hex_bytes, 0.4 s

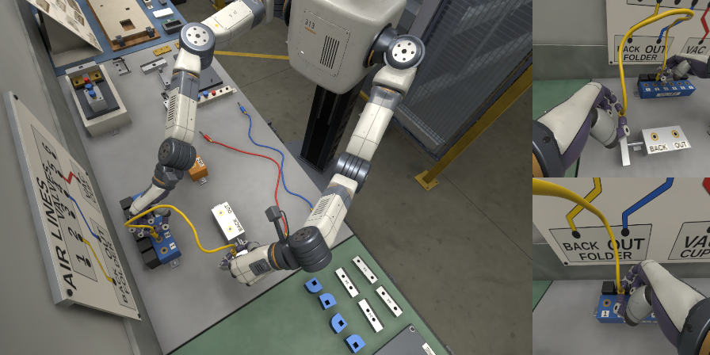R -265 754 266, 15 77 -62, -96 -2 -27, 3, tips 17 34 106, 18 58 109, 6 45 62, -10 43 55, -22 42 51. L -56 732 216, -42 77 48, 75 0 67, 3, tips 18 -34 107, 18 -57 109, 6 -45 62, -10 -42 56, -22 -42 51. Base. Camera 842, 3 86 51, 100 -4 0

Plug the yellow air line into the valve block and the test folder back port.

7D880082F800800800FFF800800800800800800800800800800800800800800800800800800800800800FFF800800800800800800800800800800800800800800800800800800
